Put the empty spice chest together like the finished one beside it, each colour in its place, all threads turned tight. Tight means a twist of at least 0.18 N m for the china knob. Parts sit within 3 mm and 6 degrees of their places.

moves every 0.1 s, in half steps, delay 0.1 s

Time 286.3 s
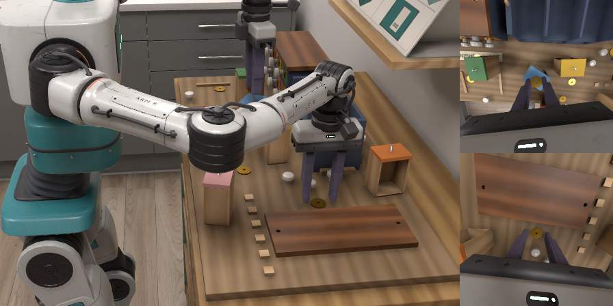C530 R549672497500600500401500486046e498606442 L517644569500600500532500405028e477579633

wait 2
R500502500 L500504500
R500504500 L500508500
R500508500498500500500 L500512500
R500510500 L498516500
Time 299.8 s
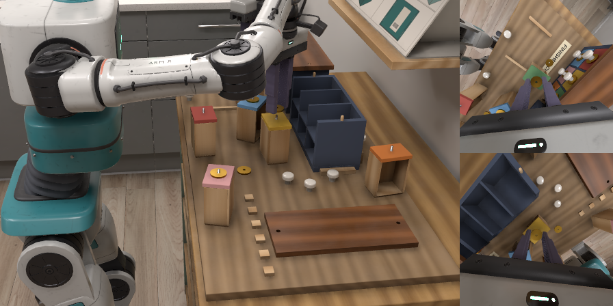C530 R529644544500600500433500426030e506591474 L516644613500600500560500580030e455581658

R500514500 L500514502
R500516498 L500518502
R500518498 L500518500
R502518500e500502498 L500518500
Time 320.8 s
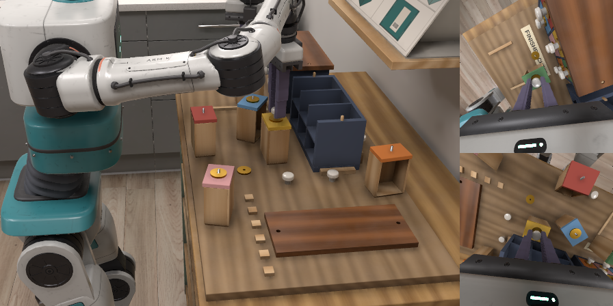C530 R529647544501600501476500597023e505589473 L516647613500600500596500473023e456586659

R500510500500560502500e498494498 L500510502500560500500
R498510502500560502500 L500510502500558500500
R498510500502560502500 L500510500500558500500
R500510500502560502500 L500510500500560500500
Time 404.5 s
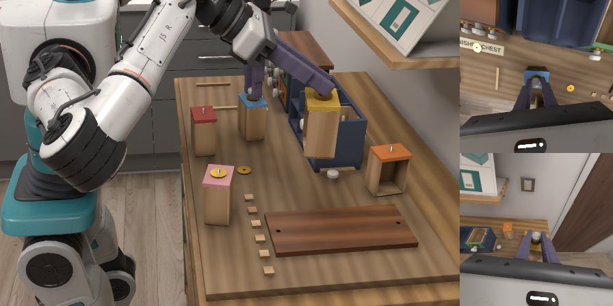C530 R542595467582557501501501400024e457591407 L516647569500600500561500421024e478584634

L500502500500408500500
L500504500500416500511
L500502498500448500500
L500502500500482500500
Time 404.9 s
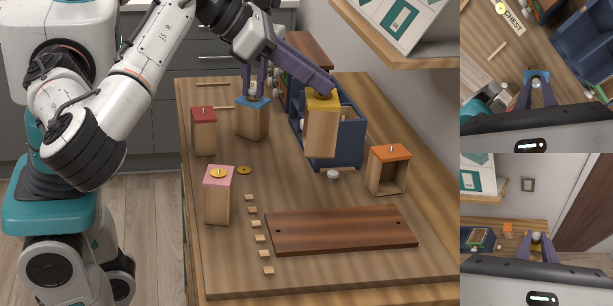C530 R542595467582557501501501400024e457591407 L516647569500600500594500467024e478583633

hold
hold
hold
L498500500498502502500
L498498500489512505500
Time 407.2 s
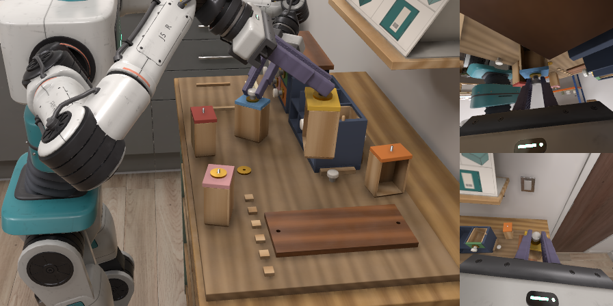C530 R542595467582557501500501400024e457590406 L515646567458557429586500449023e474610643

R488516531522516503500 L491488509
R479526548537526507500 L484484514
R470534566551536509500 L474482525
R464540580561544511500 L467480534
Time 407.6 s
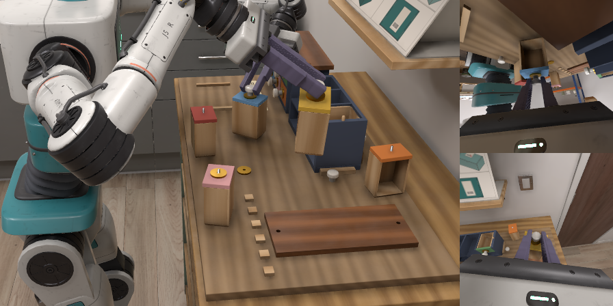C530 R539599475580560502485523404024e463587410 L512643570459558429586500449023e470609648

R464544586565550511500e559468543 L453482546
R464546586567552514500 L442484554
R462546585565554513500 L442488554
R461548587565556513500 L449492549e445490543
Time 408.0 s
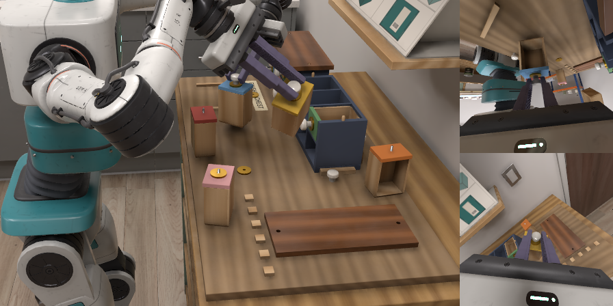C530 R531609494575566503450560437024e477581421 L502640580459558429586500450023e459609659

R464550586565556513500 L458494540
R464554584564558515500 L467494532
R464556580563560515500 L479498521
R465560578561560515500e554504587 L488500512
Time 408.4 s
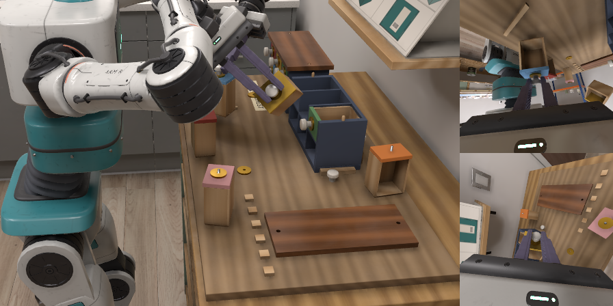C530 R522621513570571504429570497024e492580439 L493638588459557429586500450023e451607664

R465562578561560515500e540494585
R465562578559562514500e536496586 L498498500
R465562578559562514500e530500589
R467562576556562516500e526518589
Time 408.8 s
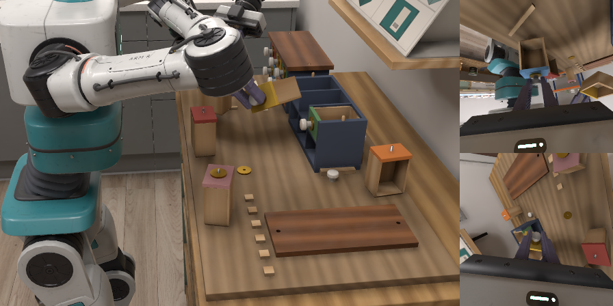C530 R515635530564576505435550557024e501579460 L492638589458557430586500449023e450607664

R469560574554564516500e526540585
R471558573550562515500e519536579
R487550563543552512500e507516562
R505538551533540509500
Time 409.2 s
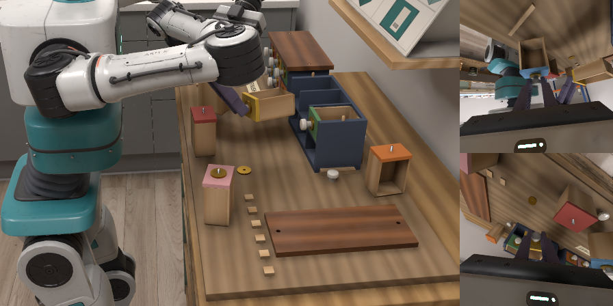C530 R508648546558581507468515594024e505585477 L492638589458557429586500449023e451608664

R520522533521524507500 L500500500
R526510518510512503500
R521502507504504501500
R512500502
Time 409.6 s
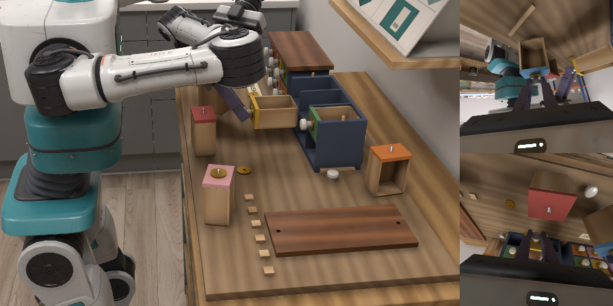C530 R512652553556583508484501599024e505589479 L492638589458557429586500449023e450607664

hold
hold
R500498500
hold
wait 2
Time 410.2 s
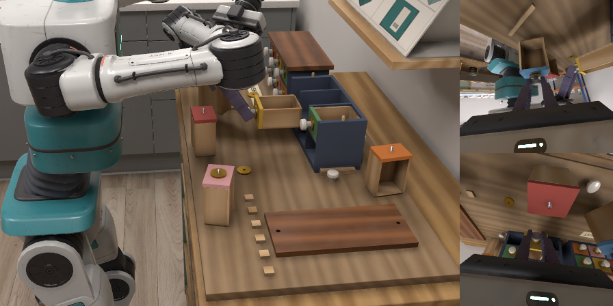C530 R513652553556582508484501599024e505589479 L492638589458557429586500449023e450607664

R502498500500500498500
R506496503
R510496503502500498500
R514496504
R516498502
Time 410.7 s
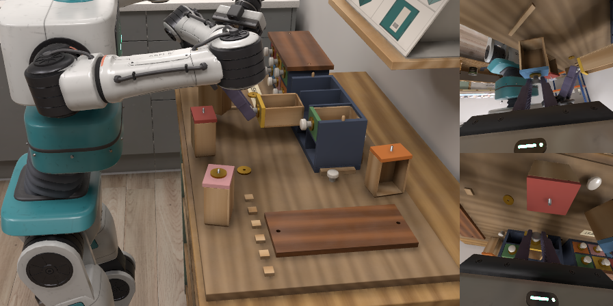C530 R515652553557582509484500599024e505589478 L492638589458557429586500449023e450607664

R516498502
R512500502
R508500501
hold
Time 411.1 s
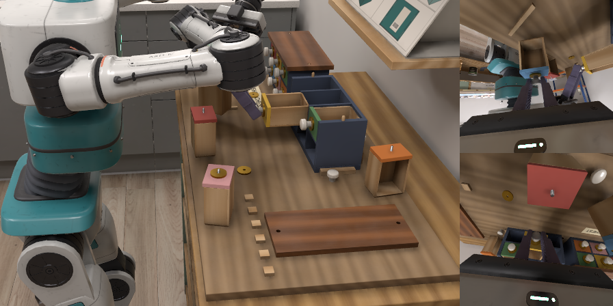C530 R518652554557582509484500599024e506589477 L492638589458557429586500449023e450607664

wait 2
R498500500
R494500499
R486498498
R482498497
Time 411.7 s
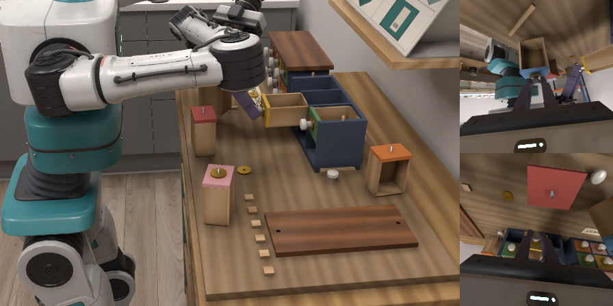C530 R517652553557582509484500599024e506589478 L492638589458557429586500449023e450607664

R484500498
R488500498
hold
hold
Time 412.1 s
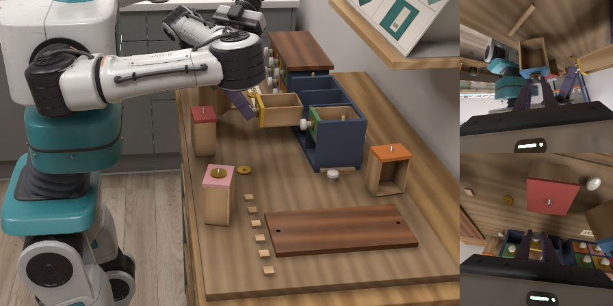C530 R514652553557582509484500599024e506589478 L492638589458557429586500449023e450607664

hold
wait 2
R502500500498500500500
R504500501494500499500
R508500501494500499500
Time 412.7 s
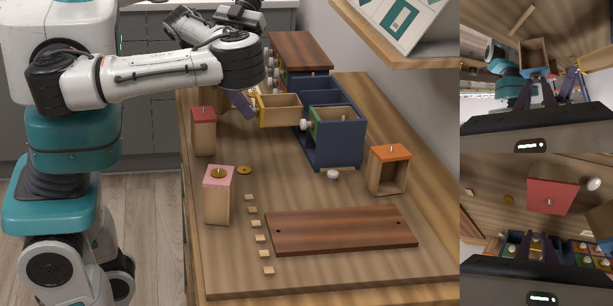C530 R515652553557582507484502599024e505589479 L492638589458557429586500449023e450607664

R512500502496500499500
R514500502e498490502
R514498502e498492498
R512498502
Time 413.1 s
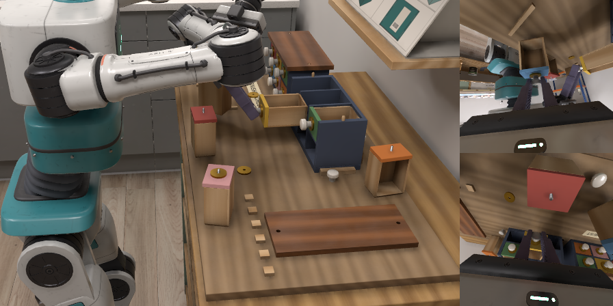C530 R517652554557582506484504599024e505588480 L492638589458557429586500449023e450608664

R508500501
R504500501
hold
hold
R508498501
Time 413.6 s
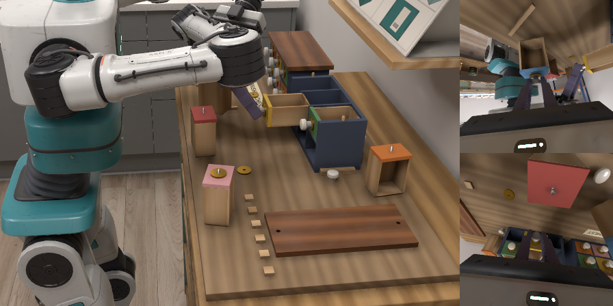C530 R519652554557582506484504599024e505588479 L492638589458557429586500449023e450608664

R520498503
R534500505
R546500506
R555498508
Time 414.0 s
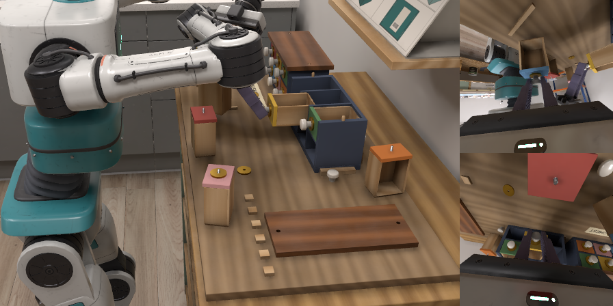C530 R524652555557582506484504599024e505589478 L492638589458557429586500449023e450608664

R557498510
R553500510
R548500507e500498502
R538498505
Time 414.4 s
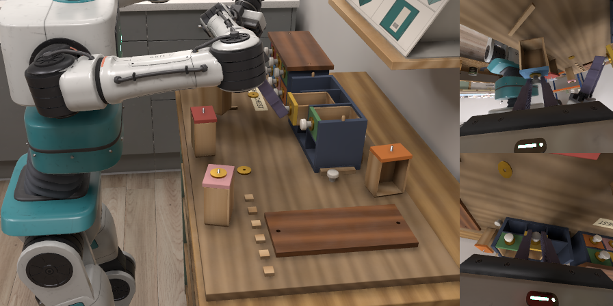C530 R536652557557582506484504599024e506590478 L492638589458557429586500449023e450608664

R528498504
R518502503
R510502501
hold
